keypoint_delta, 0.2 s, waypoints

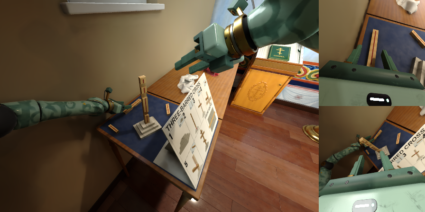R 77 133 318, -56 64 53, 83 39 41, 46. L -211 473 550, 44 55 71, 85 1 -53, 58. Base. Camera 523, 0 66 75, 100 0 0

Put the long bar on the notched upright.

R500500500500501499500500500 L500501500500500499500500499 B500500499
